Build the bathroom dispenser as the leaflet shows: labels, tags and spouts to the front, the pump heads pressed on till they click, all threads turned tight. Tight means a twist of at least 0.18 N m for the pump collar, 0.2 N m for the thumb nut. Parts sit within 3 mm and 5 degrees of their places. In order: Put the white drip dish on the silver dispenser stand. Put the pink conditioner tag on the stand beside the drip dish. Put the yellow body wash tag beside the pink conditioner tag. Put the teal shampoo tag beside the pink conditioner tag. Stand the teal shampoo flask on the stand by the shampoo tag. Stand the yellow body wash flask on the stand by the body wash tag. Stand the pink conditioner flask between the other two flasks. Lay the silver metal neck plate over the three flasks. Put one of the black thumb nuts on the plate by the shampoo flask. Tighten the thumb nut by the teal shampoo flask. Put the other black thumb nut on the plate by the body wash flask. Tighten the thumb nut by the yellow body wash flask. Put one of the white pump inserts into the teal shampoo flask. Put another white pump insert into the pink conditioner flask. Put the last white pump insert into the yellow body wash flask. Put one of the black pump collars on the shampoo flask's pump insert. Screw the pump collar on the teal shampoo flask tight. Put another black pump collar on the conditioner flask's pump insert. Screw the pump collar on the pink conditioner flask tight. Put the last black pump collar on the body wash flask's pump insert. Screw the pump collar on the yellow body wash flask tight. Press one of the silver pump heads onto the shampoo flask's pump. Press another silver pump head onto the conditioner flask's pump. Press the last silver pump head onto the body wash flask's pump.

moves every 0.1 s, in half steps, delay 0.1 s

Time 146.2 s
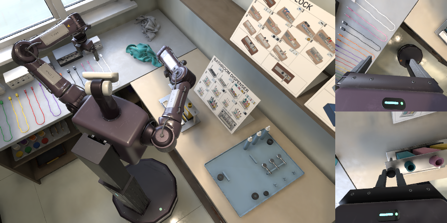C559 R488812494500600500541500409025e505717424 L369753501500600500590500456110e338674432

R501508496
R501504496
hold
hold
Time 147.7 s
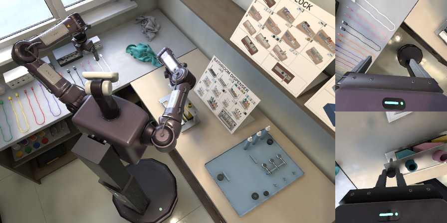C559 R488815494500600500510500401025e506721425 L369753501500600500590500456110e338674432

R501500494500600500500
R501500494498600500500
R499500494500600502500e493514503
R499500494500600502500e491504502
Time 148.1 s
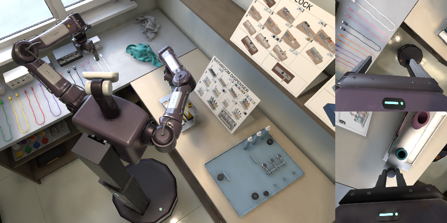C559 R488815495500600500438501422025e506724425 L369753501500600500590500456110e338674432

R499500494500600500500e491506504
R499500494500600500500e493506505
R499500494500600502500e489502502
R499500494500600502500e489502502
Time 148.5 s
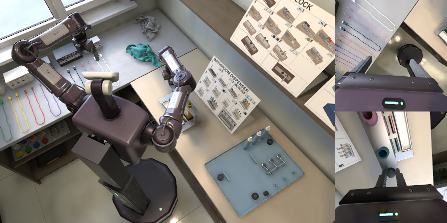C559 R488815495500600500401500487025e506724425 L369753501500600500590500456110e338673432

R499500494500600500500e491502504
R499500494500600500500
R499500494500598502500e491506502
R499500494500598502500e493500505
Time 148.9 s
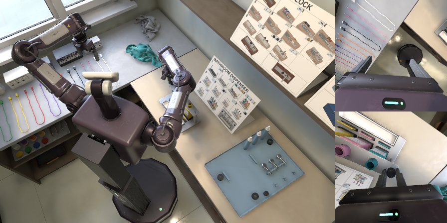C559 R488815495500600500420500560025e506724425 L369753501500600500590500456110e338674432

R499500494500600500500e493504505
R499500494500600500500e495504505
R497500493500600500500e491504504
R497500493500600500500e493506505
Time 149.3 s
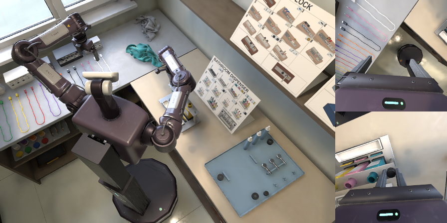C559 R488815494501600500485500599025e506724425 L369753501500600500590500456110e338674432

R497500493500598500500e491506504
R497500493500598500500e493502505
R499500494502600500500e496502501
R499500496500600500500 Le506498508
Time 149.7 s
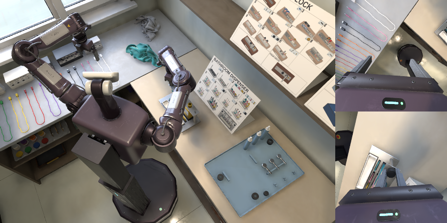C559 R488815494500600500558500581025e506724425 L369753501500600500590500456110e337673432

R499498496500600500500e489504504
R499498496502598500500e494494501
R499498496500592500510
R499498496500558500506e491506504
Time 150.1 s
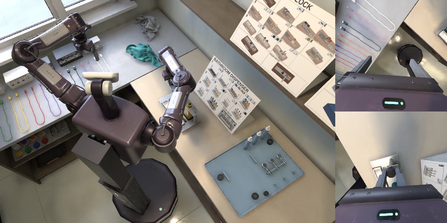C559 R488815494500600499598500520025e506725425 L369753501500600500590500456110e338673431

hold
hold
hold
hold
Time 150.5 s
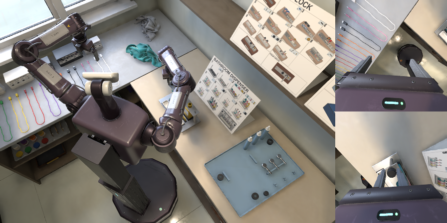C559 R488815494500600500599500512031e506725425 L369753501500600500590500456110e338674431

hold
hold
R501498496502458500500
R501498496500414500500
R501498496500402500500
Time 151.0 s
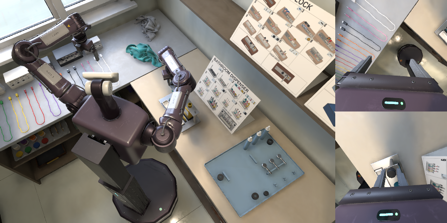C559 R488815494500600500590500543031e506723425 L369753501500600500590500456110e338674431

R499498496500402500500
R501498494500400500500e483476502
R501498496500400500500
R501498496500402500500e489490502
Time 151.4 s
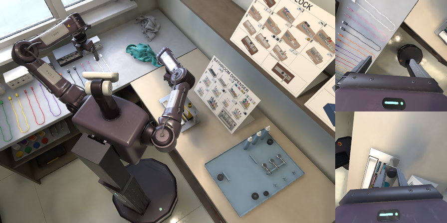C559 R488815494500600500534500594031e504718425 L369753501500600500590500456110e338674432

R501500496500402500500e493504503
R501500496500400500500e500508502
R501498496500400500500
R501498496500402500500e493506503
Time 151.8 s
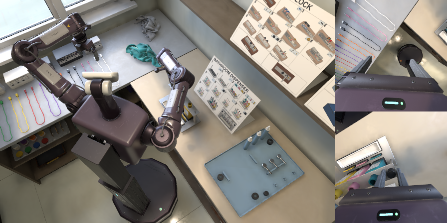C559 R488815494501600500459500591031e504717425 L369753501500600500590500456110e338673432

R501498496500402500500
R501500494500400502500e498506502
R501496496500400500500e500510502
R503500497500400500500
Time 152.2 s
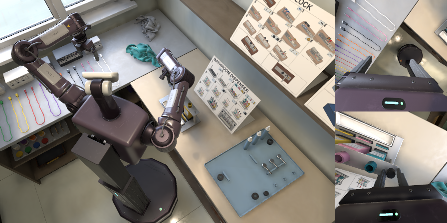C559 R488815494500600500407500537031e504718425 L369753501500600500590500456110e338673432

R502498498500400500500e493504503
R501498496500400500500e500512502
R501500494500402500500
R501498496500402500500e491498502
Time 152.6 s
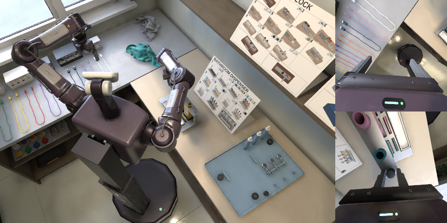C559 R488815494500600500408500462031e504717425 L369753501500600500590500456110e338674432

R501496496500400500500e493504503
R501498496500400502500e495510503
R501500496500400500500e493506503
R501500496500400500500e491500502
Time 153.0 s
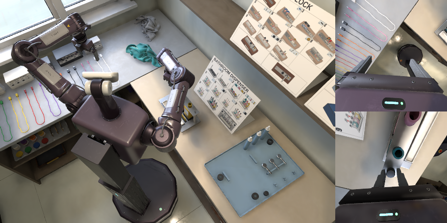C559 R488815494500600500461500408031e504717425 L369753501500600500590500456110e338674432

R501498496500402500500
R501498496500402500500
R499498496500408500500
R499498496500442500500
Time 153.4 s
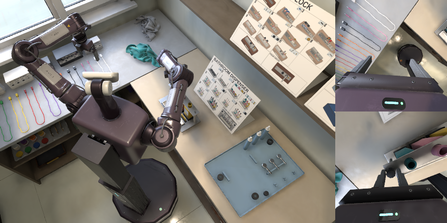C559 R488815494500600500534500406031e502713425 L369753501500600500590500456110e338674432

hold
R503498497
R503498497500502500469
hold
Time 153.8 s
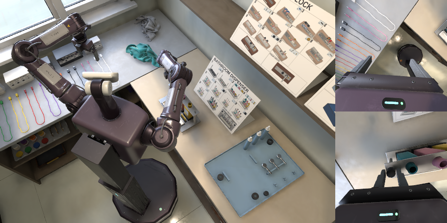C559 R488815494500600500541500409031e501712425 L369753501500600500590500456110e338674432

hold
R501498496500500500500
hold
hold
R501498496500542500500
